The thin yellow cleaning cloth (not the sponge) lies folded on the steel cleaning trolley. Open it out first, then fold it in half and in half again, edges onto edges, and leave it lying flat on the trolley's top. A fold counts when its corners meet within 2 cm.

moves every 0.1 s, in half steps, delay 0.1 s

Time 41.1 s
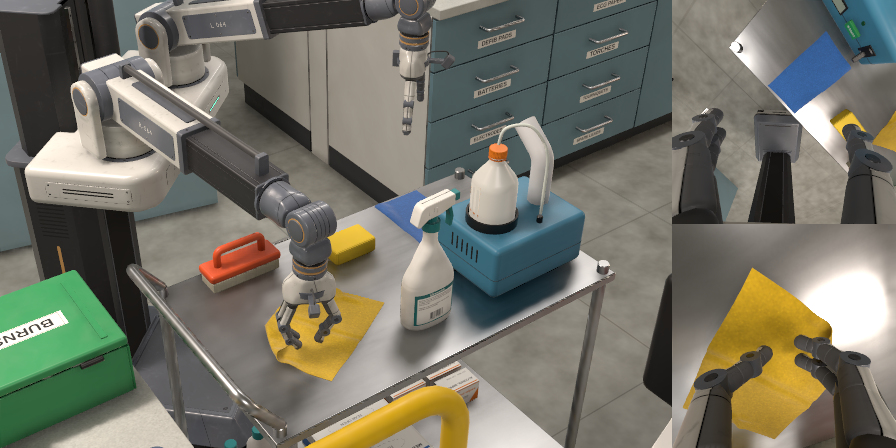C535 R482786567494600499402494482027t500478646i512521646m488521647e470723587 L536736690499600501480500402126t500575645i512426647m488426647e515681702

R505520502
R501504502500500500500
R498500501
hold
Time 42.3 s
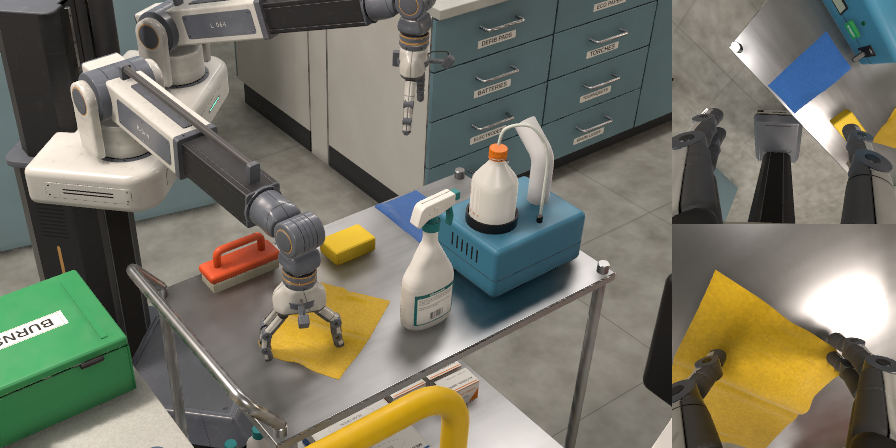C535 R477788566496600499402496483126t500418639i512564647m488564647e464726587 L536736690499600501480500402126t500575645i512426647m488426647e515681702

R479496497t500509506
R477496498t500511506
R477496498t500507504i500501500
R479498497
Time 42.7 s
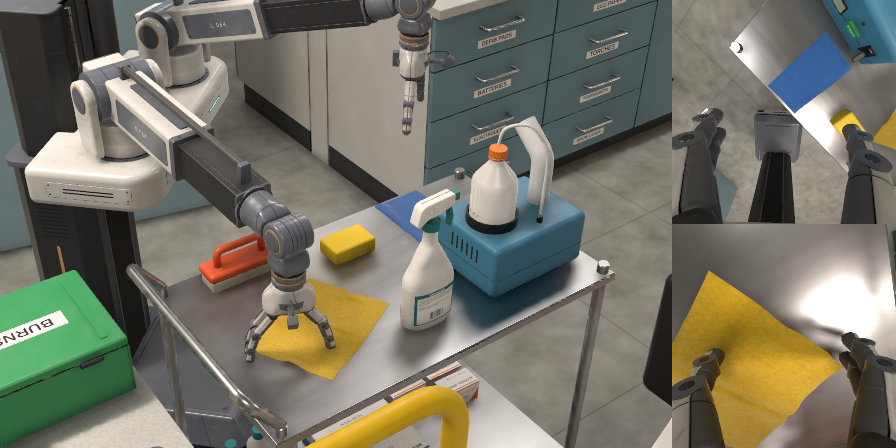C535 R472788565496600499402496483126t500425645i512571646m488571647e460726586 L536736690499600501480500402126t500575645i512426647m488426647e515681702

R479498497t500503501
R483496497500500500500
R488492499t500504501
R494478501
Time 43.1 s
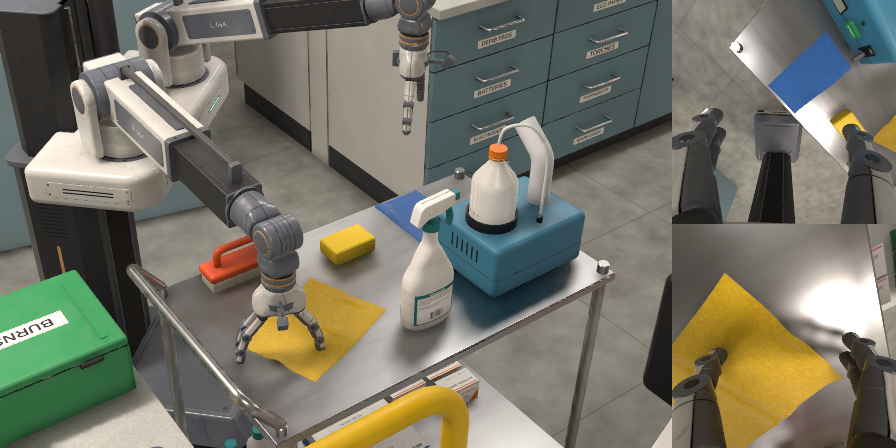C535 R469788565496600500402496483126t500428646i512571647m488571647e457725586 L536736690499600501480500402126t500575645i512426647m488426647e515681702

R499466503t500501500
R499472503t500499500
hold
hold
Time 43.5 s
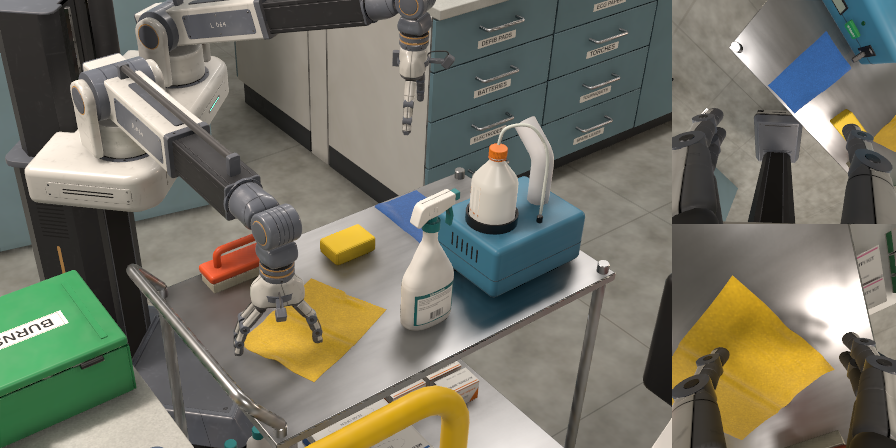C535 R468783565496600500402496483126t500428646i512571647m488571647e457721586 L536736690499600501480500402126t500575645i512426647m488426647e515681702

hold
hold
hold
R501498502
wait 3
R508486516499492498500t500508500i500491500m500491500
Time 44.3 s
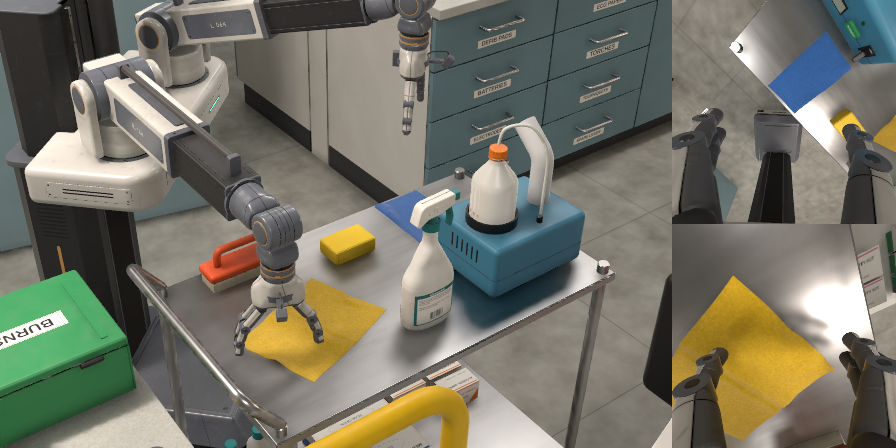C535 R469784565496600500402496483126t500428646i512571647m488571647e457722586 L536736690499600501480500402126t500575645i512426647m488426647e515681702

R520478530499482498500t500512500i500488500m500488500
R529484539500478500500i500488500m500488500
R530492541500478500500t500508500i500489500m500489500
R530496543502476499500t500505500i500488500m500488500
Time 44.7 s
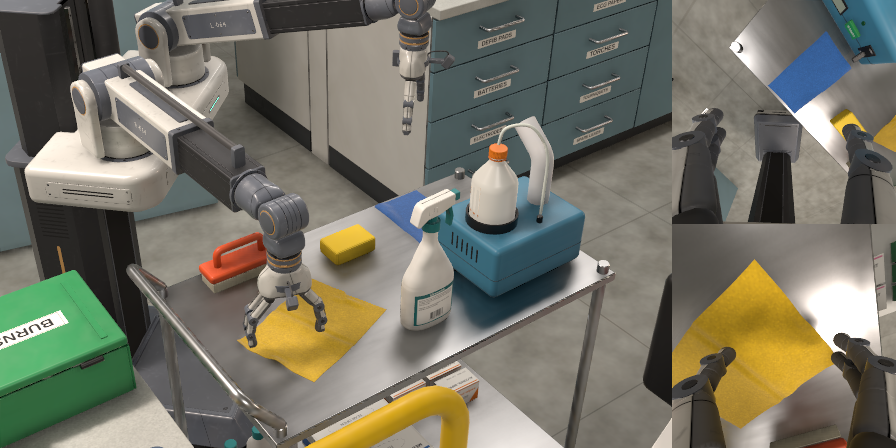C535 R474781571497600499405496470103t500439646i512559647m488559647e461720593 L536736690499600501480500402126t500575645i512426647m488426647e515681702

R530496543502476499500t500505500i500488500m500488500
R530496543500476500500t500506499i500489500m500488500
R532496542500476500500t500507499i500488500m500488500
R532498542500476500500t500508500i500488500m500488500
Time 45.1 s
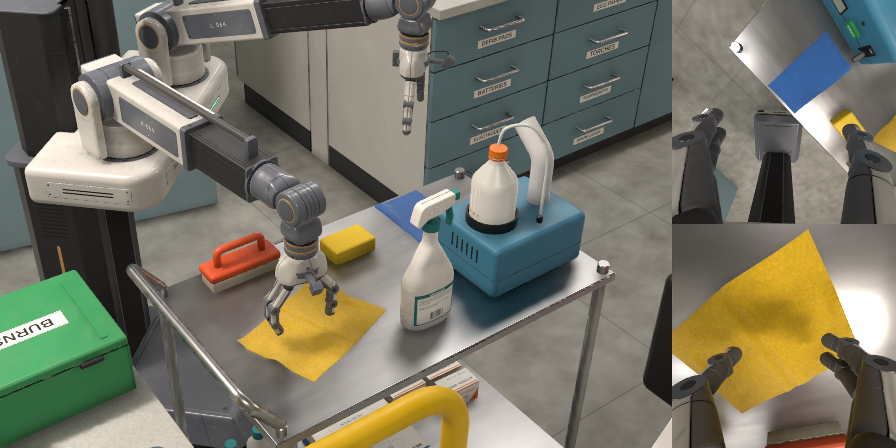C535 R482781581497600499413497451080t500447646i512544647m488544647e467719601 L536736690499600501480500402126t500575645i512426647m488426647e515681702

R530498541501476497500t500509500i500488500m500488500
R530498543501476497500t500509500i500488500m500488500
R530496543500476500500t500509500i500488500m500488500
R530496543500476500500t500509500i500488500m500488500
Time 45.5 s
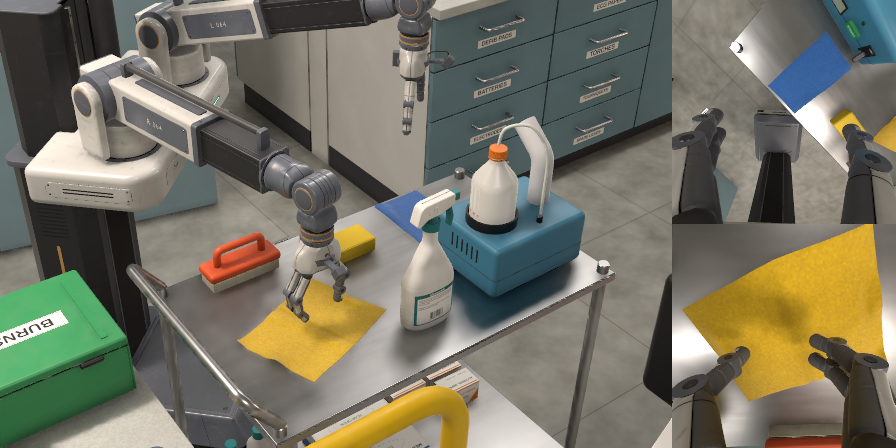C535 R488781589498600499422497438060t500456646i512532647m488532647e472720608 L536736690499600501480500402126t500575645i512426647m488426647e515681702

R530496541502476499500t500511500i500489500m500489500
R529498539502478499500t500512500i500494500m500495500
R528500538500480500500t500512500i500496500m500496500
R523504533499482498500t500512500
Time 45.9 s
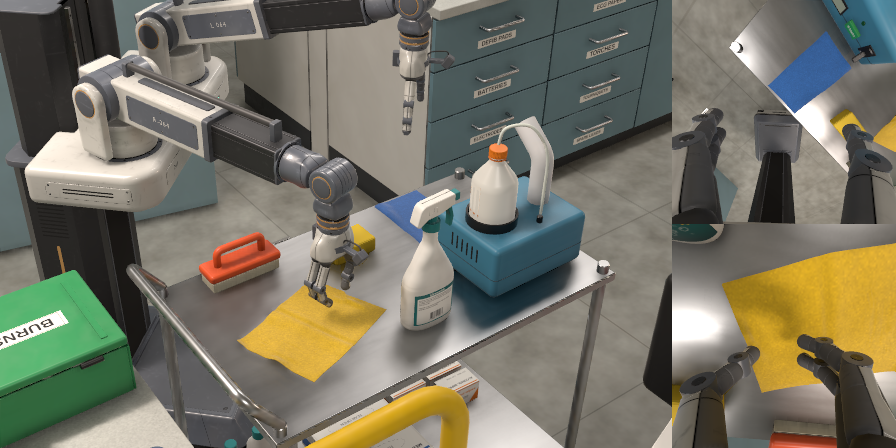C535 R495781599498600499435497424034t500470646i512521647m488521647e477720615 L536736690499600501480500402126t500575645i512426647m488426647e515681702

R517508525499486498500t500504499i500495499m500495499
R512516519500490500500t500513495i500488496m500488496
R506520513500494500500t500503499i500498499m500498499
R501512506t500513497i500493498m500493498
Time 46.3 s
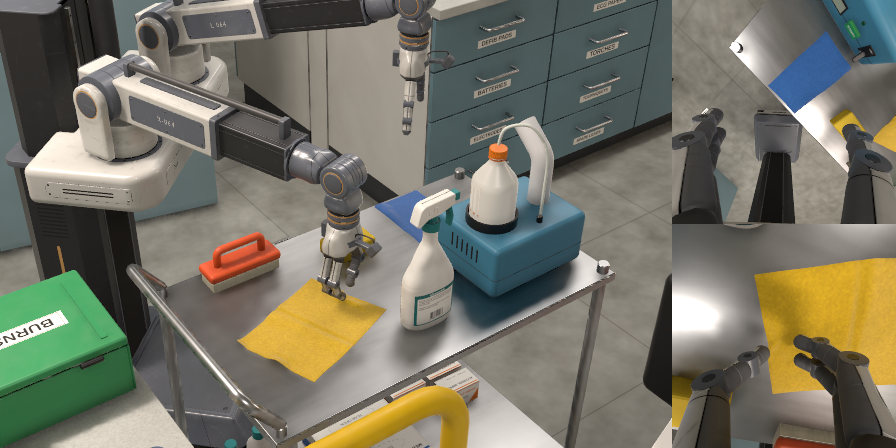C535 R499784602498600498441497419018t500480644i512514645m488514645e480723619 L536736690499600501480500402126t500575645i512426647m488426647e515681702

R499502503502498499500t500498502i500506502m500507502
Rt500498502
hold
Rm500503501
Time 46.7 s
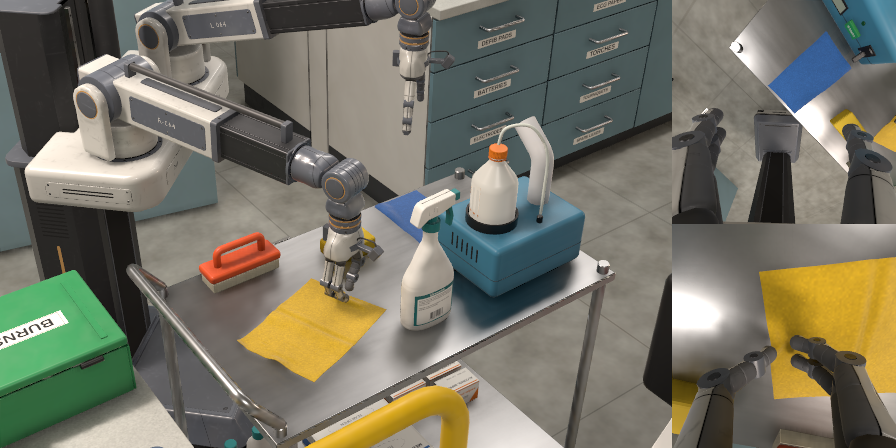C535 R499786603498600499442498418021t500480645i512518646m488519646e480723619 L536736690499600501480500402126t500575645i512426647m488426647e515681702

hold
hold
R497496499
hold
R498496501
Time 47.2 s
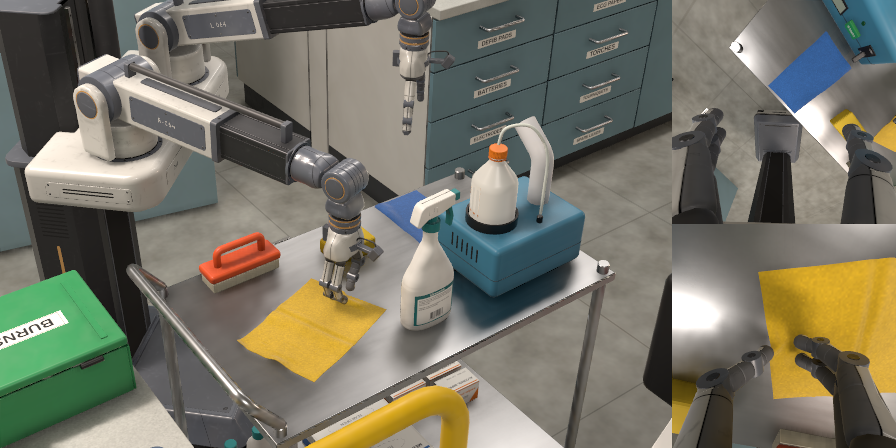C535 R499785603498600499442498418023t500480645i512519646m488520647e480723618 L536736690499600501480500402126t500575645i512426647m488426647e515681702

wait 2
R496508500
R495520498500502500500
R495514498
hold
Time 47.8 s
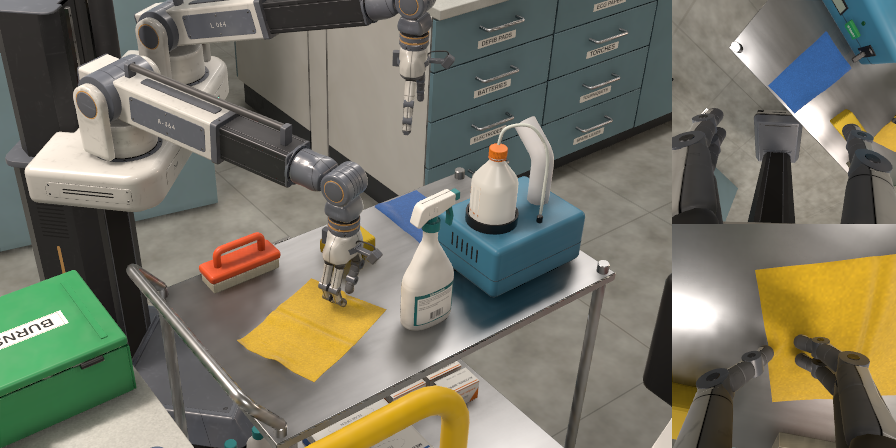C535 R498788602498600499442498419022t500480645i512519646m488520647e479726618 L536736690499600501480500402126t500575645i512426647m488426647e515681702

hold
hold
R498500501
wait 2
Rt500505500i500495500m500495500
hold
Rm500495500
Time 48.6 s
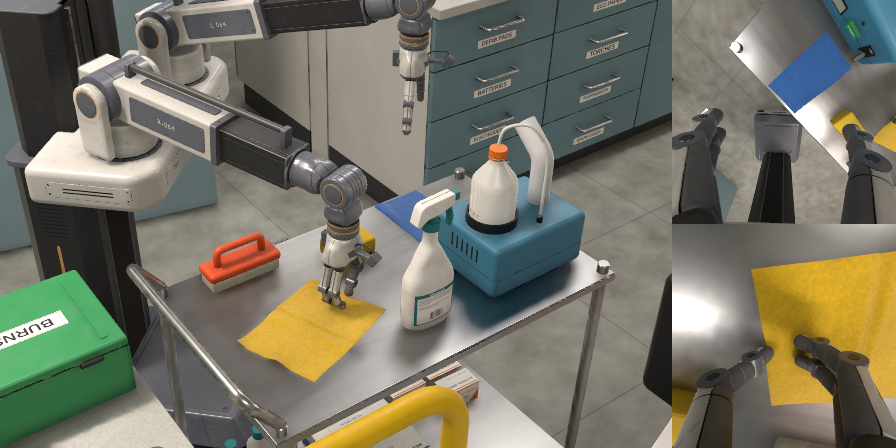C535 R498788602498600499442498419019t500482645i512517647m488518647e479726618 L536736690499600501480500402126t500575645i512426647m488426647e515681702

Rt500505500i500495500m500495500
Rt500505500i500495500m500495500
Rt500505500m500495500
Rt500505500i500495500m500495500
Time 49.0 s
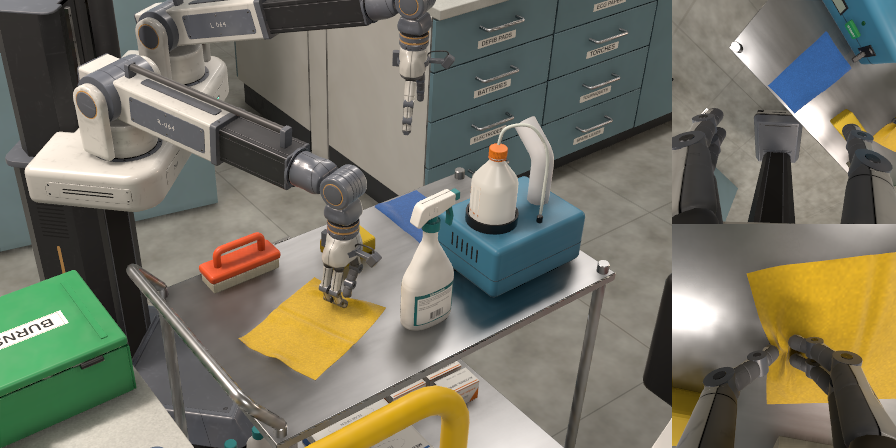C535 R498788602498600499442498419007t500487645i512511646m488512647e479726618 L536736690499600501480500402126t500575645i512426647m488426647e515681702

Rt500505500i500495500m500495500
Rt500505500m500495500
Rt500505500i500495500m500495500
Rt500505500i500495500m500495500
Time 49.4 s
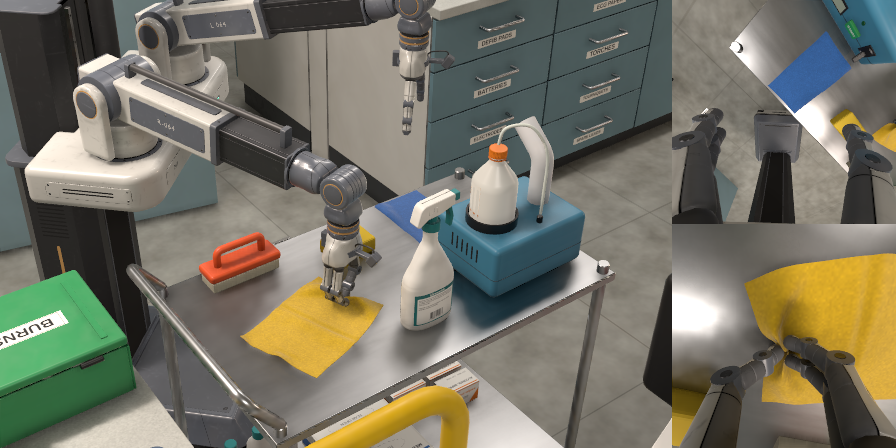C535 R498788602498600499442498419000t500492646i512507647m488507647e479726618 L536736690499600501480500402126t500575645i512426647m488426647e515681702

Rt500506500i500495500m500495500
Rt500501499i500494499m500494499
Rt500506497i500495498m500495498
Rt500508496i500494497m500494497
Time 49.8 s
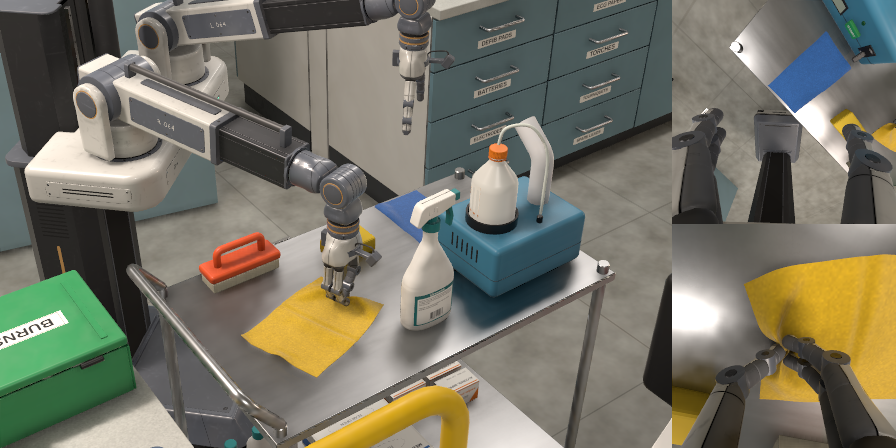C535 R498788602498600499442498419000t500492647i512505647m488505647e479725618 L536736690499600501480500402126t500575645i512426647m488426647e515681702

Rt500509497
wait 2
R496486497502500499500
R495472494504500496500
R492464493506500495500
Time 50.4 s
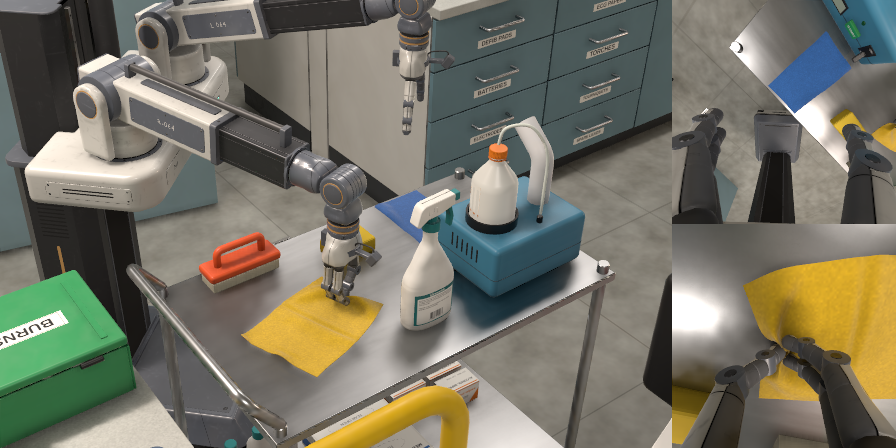C535 R498787602499600500442499419000t500493647i512506647m488505648e478723617 L536736690499600501480500402126t500575645i512426647m488426647e515681702

R493466495504500496500
R496478497
hold
hold
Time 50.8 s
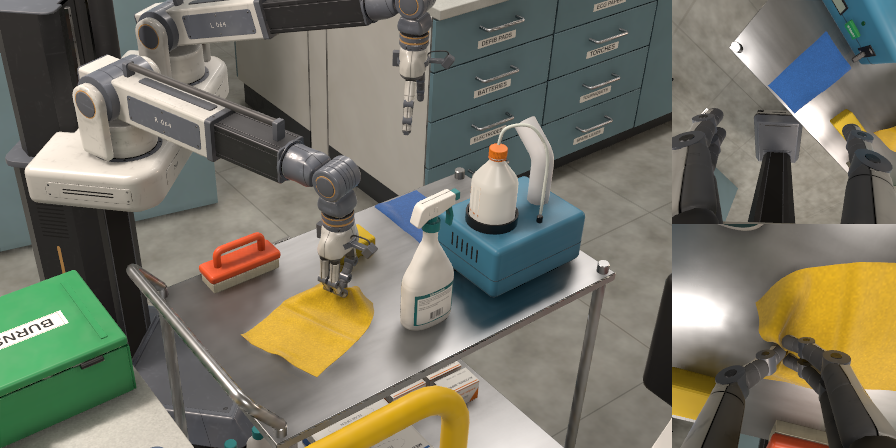C535 R497781601502600503442503419000t500493647i512506648m488505648e477720615 L536736690499600501480500402126t500575645i512426647m488426647e515681702

hold
R487476487502502499500
R476454470505504497500
R464450455506504495500
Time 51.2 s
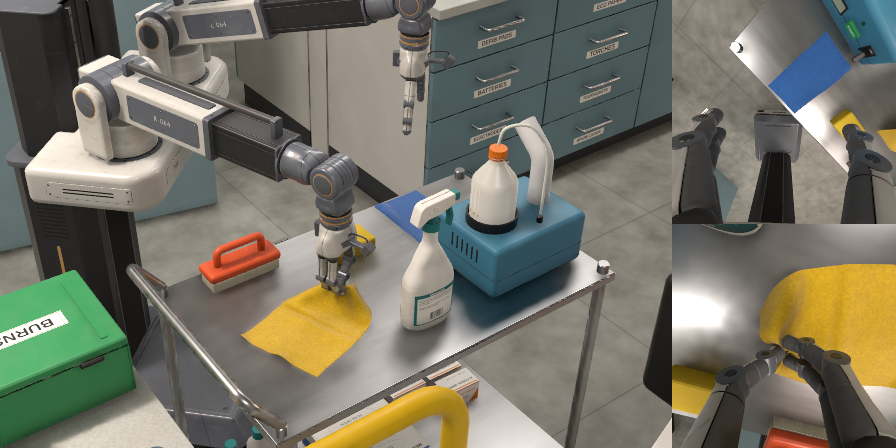C535 R495777597503600504440505420000t500493647i512506648m488505648e474716611 L536736690499600501480500402126t500575645i512426647m488426647e515681702

R457458446508502494500
R451472437508500494500
R449486434508500494500
R449504434508500494500
